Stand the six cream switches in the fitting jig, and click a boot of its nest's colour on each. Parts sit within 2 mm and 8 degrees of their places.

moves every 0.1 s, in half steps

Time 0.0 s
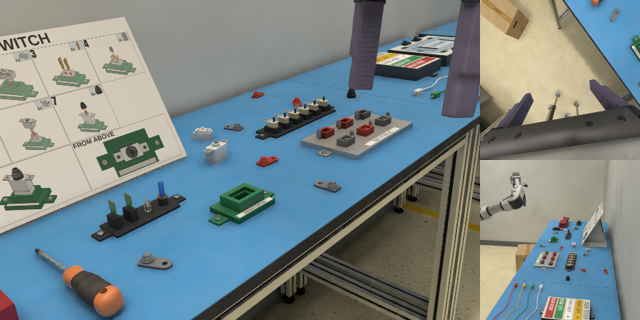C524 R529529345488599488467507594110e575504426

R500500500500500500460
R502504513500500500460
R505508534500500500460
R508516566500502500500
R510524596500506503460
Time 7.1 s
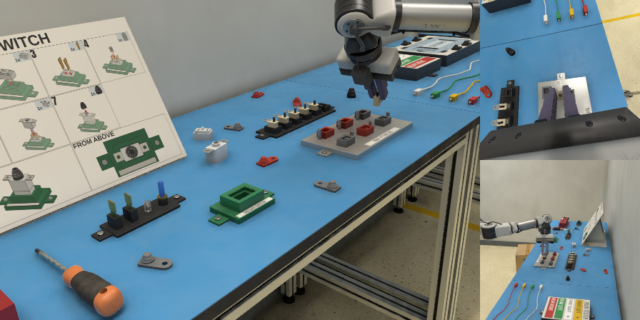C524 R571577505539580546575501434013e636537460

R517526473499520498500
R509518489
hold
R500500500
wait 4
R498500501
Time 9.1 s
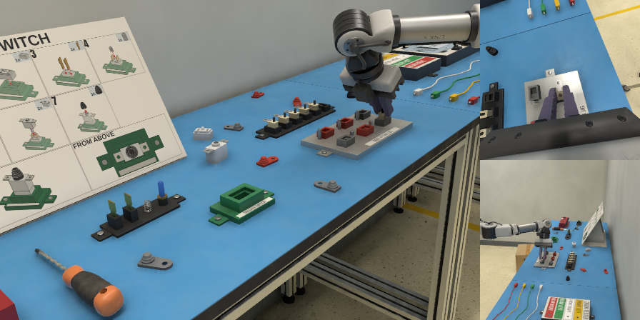C524 R573585503542580543571501430013e636537460

Re498490501
R500502500
hold
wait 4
R502502499
hold
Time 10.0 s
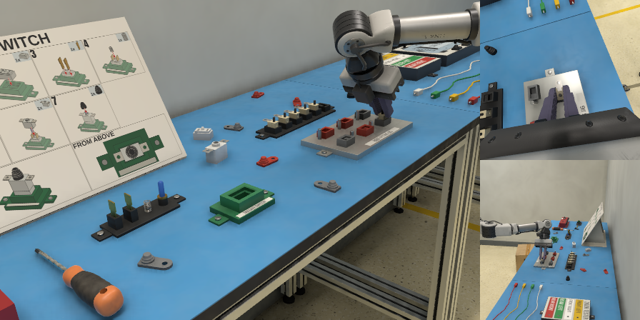C524 R573585503542580543571501430013e637536460

hold
R502502499499500498513
hold
hold
hold
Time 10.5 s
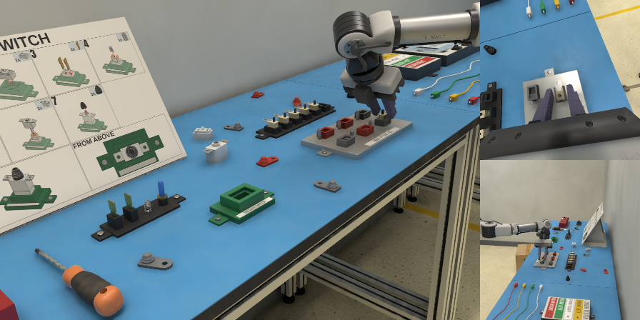C524 R573586503542580543571500430026e637536460

hold
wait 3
R498484501
R498466504500496500500e499450498
R486460515500480500500e506426495
R477464526500460500500e511434495
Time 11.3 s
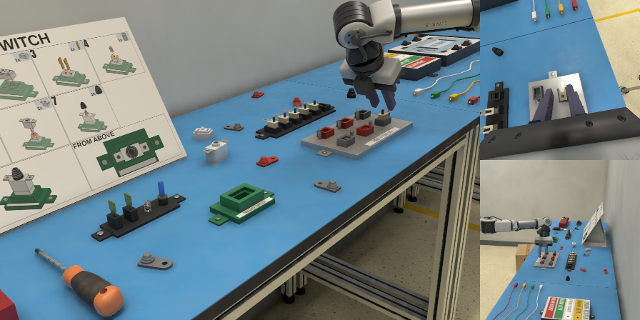C524 R572580504540580546575500434026e637528460

R464478536498442501500
R458488538500432500500
R454492538500428500500
R454494538500426500500
R454498538500426503500
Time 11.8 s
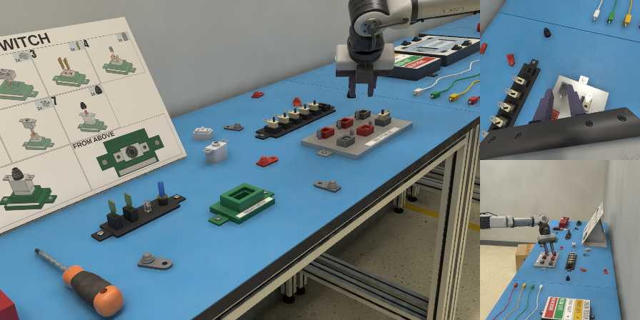C524 R561576514508580559599500487026e644522459

R454500536500428503500
R454500536501428502500
R454500536501426502500
R455502533500426500500
R456506532500432500500
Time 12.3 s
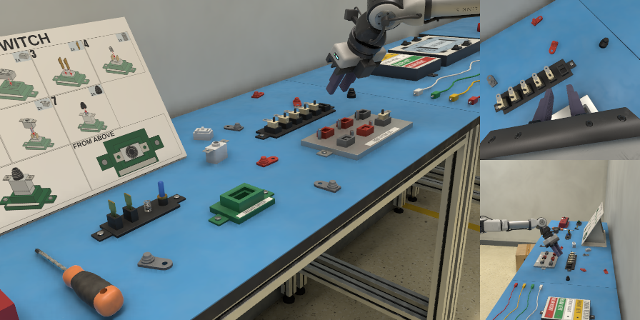C524 R549576523470580551586500551026e650527459

R459510532501450502500
R468516528501470502500
R480510517
R494504505
R500500500500500500500
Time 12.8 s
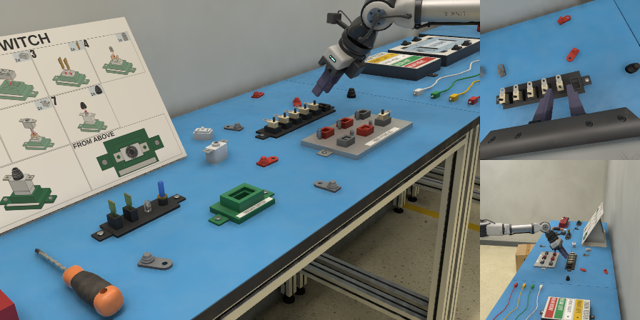C524 R542579529457580542570500571026e646532460

hold
R500500500
hold
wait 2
R500498500
hold
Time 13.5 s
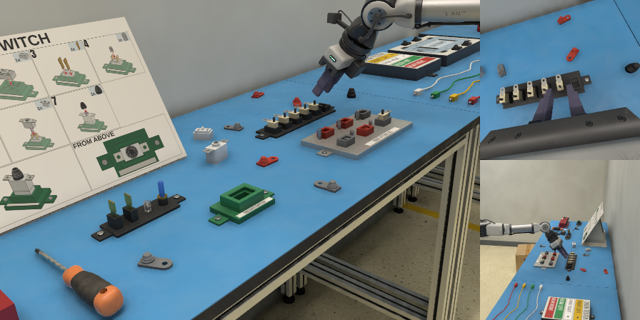C524 R542579529457580542570500571026e646532460

hold
hold
R495508504
R490518507
R485530513
R482534516
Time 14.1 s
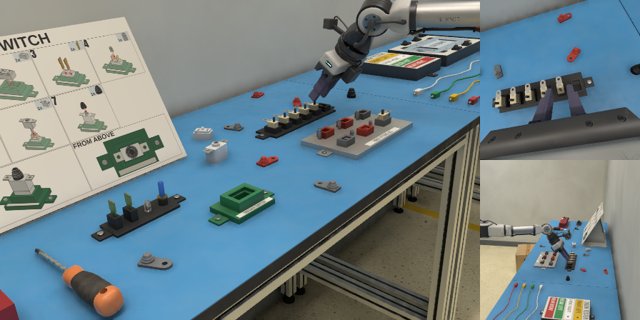C524 R540583531457580542570500571026e644534460

R485532513500498500500
R490524510
R496514505
hold
hold
R500498500500500500473
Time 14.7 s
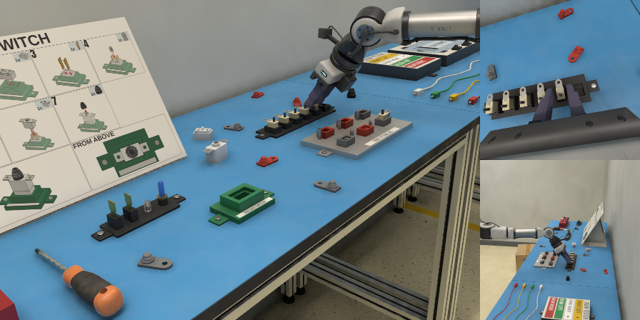C524 R538587532457580542570500572026e640537460

hold
hold
hold
hold
hold
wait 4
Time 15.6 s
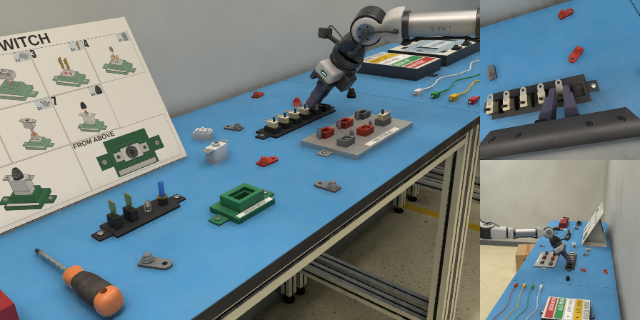C524 R538587532457580542570500572013e640537460

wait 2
R500484500
R502468499500498500500
R506456495500482500500
R512456489500462500500
R520462483500444500500
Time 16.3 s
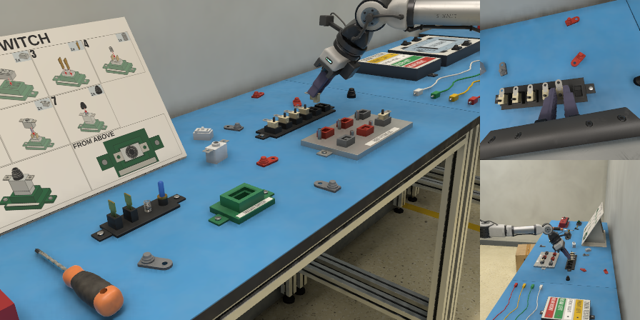C524 R539579531452580536560500580013e643535460

R528472477500432500500
R533484474500426500500
R536490471500424500500
R538496470499424498500
R541498471499426498500
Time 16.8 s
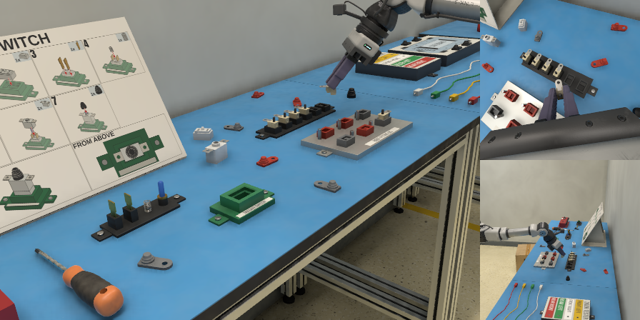C524 R548575524440580499499500600013e645540460

R542502470500426500500
R545504470500426500500
R546508472502424499500
R544512473502428499500
R536520479500450497500
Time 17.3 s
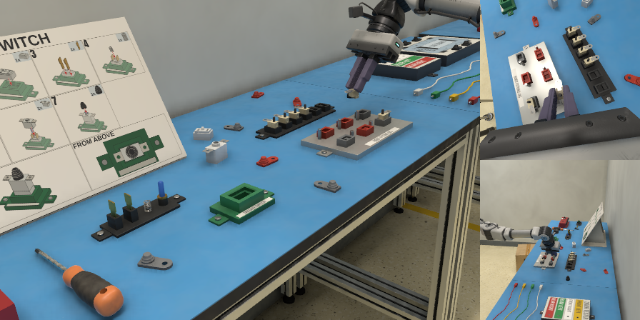C524 R560576516453580463438500578013e632538460

R527524486500472497500
R515518494
R504508499
hold
hold
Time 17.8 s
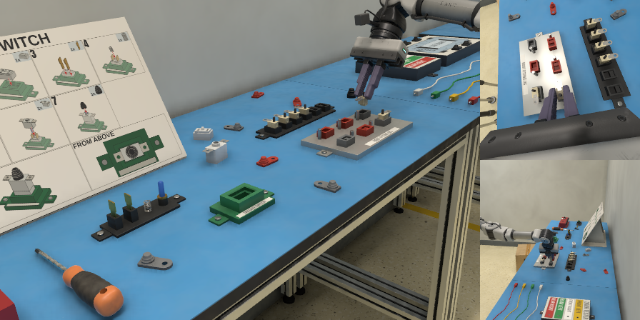C524 R563580514458580457428500570013e629539460

hold
hold
R502508499500498500500
R502514499
R502518499
R500516500
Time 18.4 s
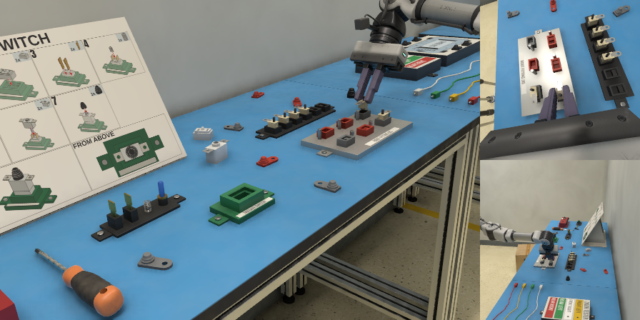C524 R563582514459580457428500569013e629540460

R500514500
R500514500
R502514499
R500508500
R500502500
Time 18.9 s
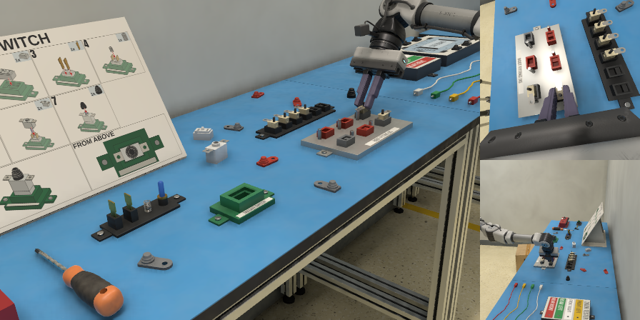C524 R563585514459580457428500569013e630542460

hold
hold
R500500500500500500513
hold
hold
hold
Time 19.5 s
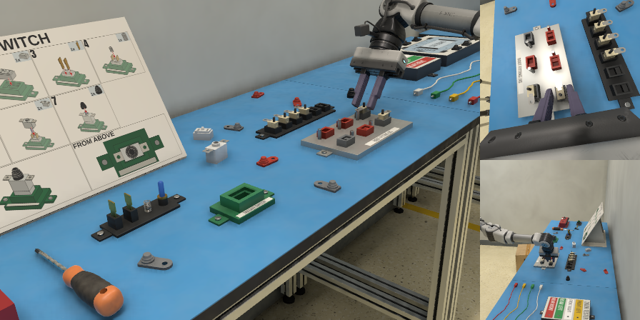C524 R563585514459580457428500569026e630542460

hold
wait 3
R500484500500502500500
R497466502500506500500
R485460503500524500500
R472466506500546500500
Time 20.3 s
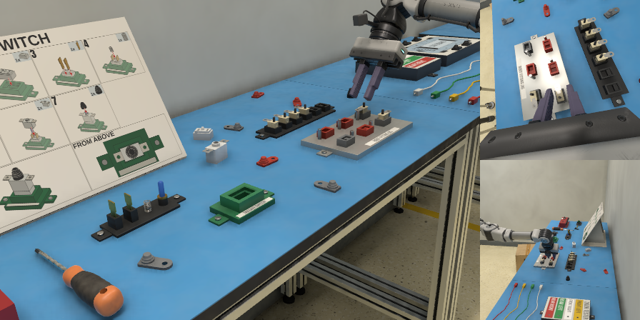C524 R561579515454581462437501577026e633540460

R462478505498562501500
R459486508500570503500
R457492509501572502500
R458496510501570502500
R458498510500570503500
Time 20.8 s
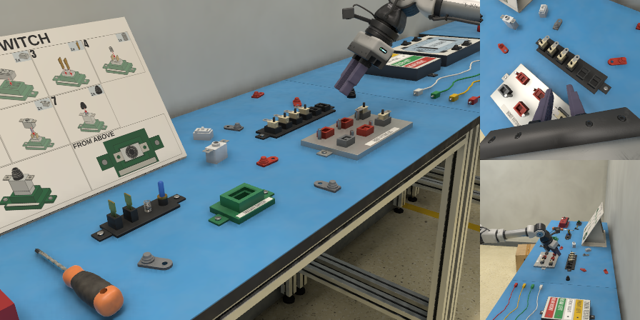C524 R550576517441580496493500600026e650542459

R461500511498572501500
R461500511498572501500
R463500510498572501500
R464502511501572502500
R464504511501568502500
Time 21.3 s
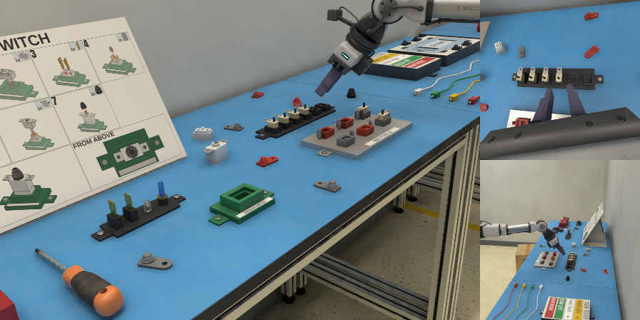C524 R540576520450580533555500584026e651534459

R465510510500550500500
R471514511498530501500
R483512507500514500500
hold
R500500500
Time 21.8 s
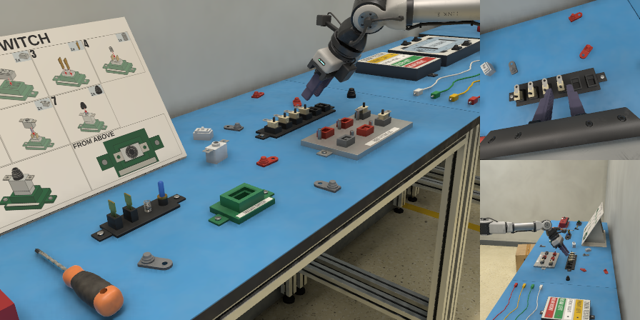C524 R535579522457580542570500571026e643530460

hold
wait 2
R495508504
R491518509
R485530513
R485534516
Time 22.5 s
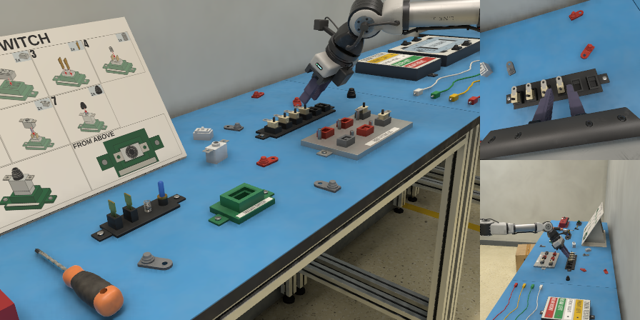C524 R534582524457580542570500571026e640532460

R485530513
R490524510
R496514505
R498504501
hold
R500498500500500500473
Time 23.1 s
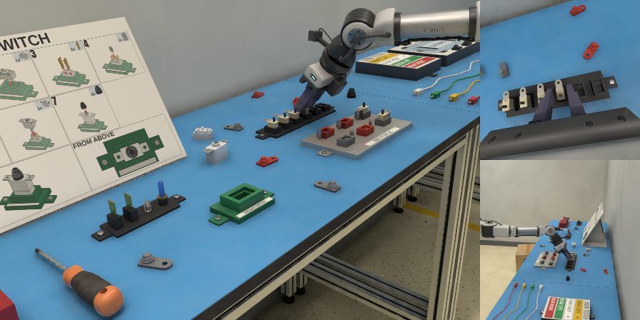C524 R531587526457580542570500571026e637535460

R500500500
hold
hold
hold
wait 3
R500484500
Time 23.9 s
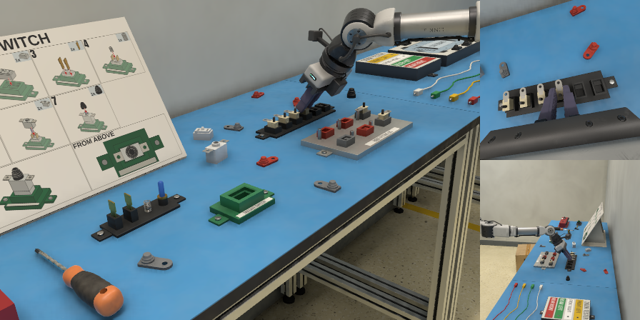C524 R531587526457580542570500571013e637535460

R502468499500496500500
R504456492500480500500
R508454484500462500500
R514462475500444500500
R521474468500432500500
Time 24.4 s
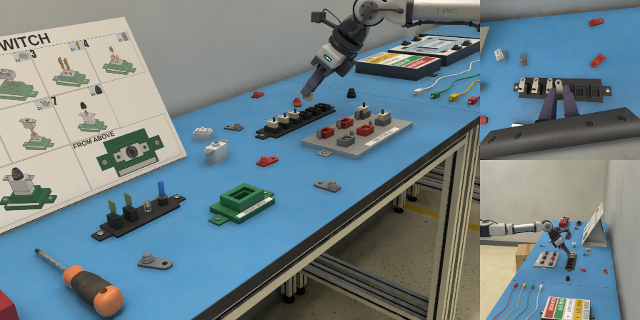C524 R534577522447580527545500589013e642534460

R525484462500426500500
R528490460500424500500
R531496458499426498500
R533500457499426498500
R533502457500424500500
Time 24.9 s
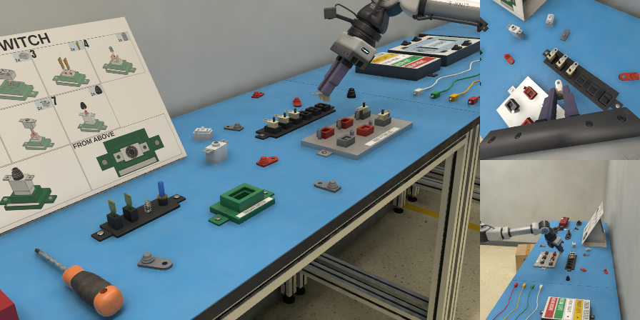C524 R542575511441580488479500598013e645540460

R535506460500424500500
R536510461500426500500
R536516461499430498500
R528526470500448497500
R517532483502472499500
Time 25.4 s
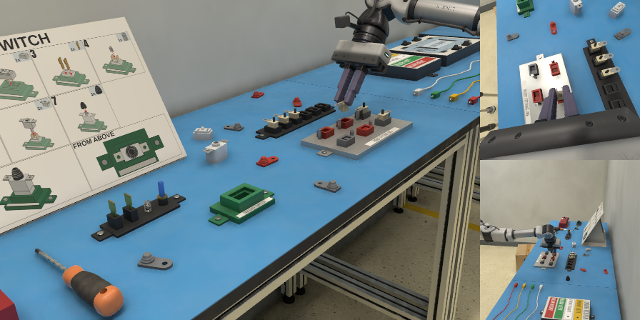C524 R550579501457580458430500571013e636542460

R509522491500488500500
R503508498
hold
hold
R500506503
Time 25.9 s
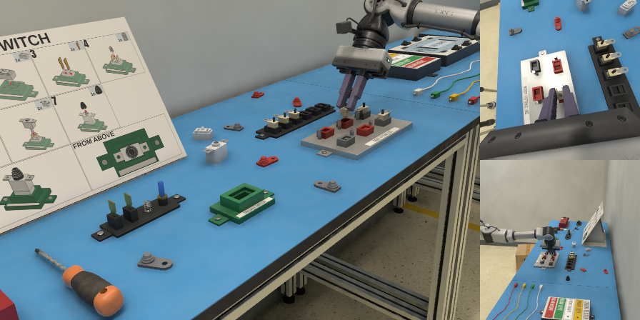C524 R551581501459580456428500569013e635543460

R500510503
R500516503
R498516501
R498516501
R500512500
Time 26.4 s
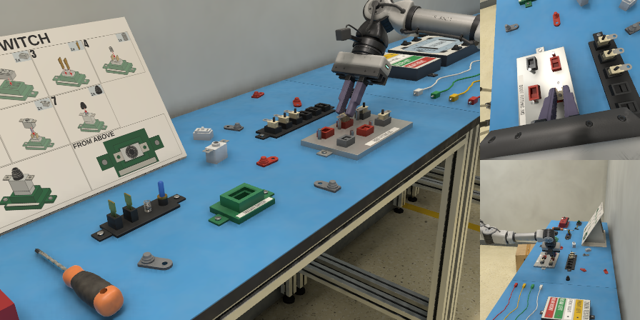C524 R551585501459580456428500569013e635545460

hold
hold
hold
R500500500500500500513
hold
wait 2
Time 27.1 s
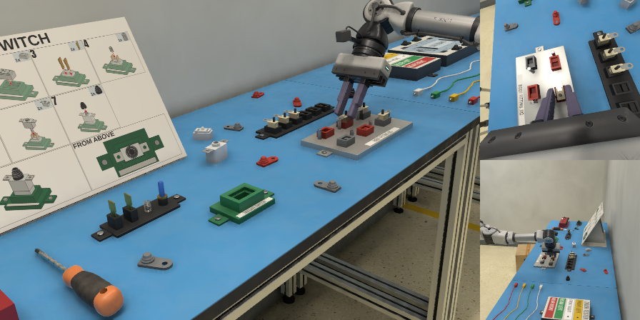C524 R551585501458580456428500569026e635545460

hold
hold
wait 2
R500484500500502500500
R497466500500506500500
R487460507500528500500
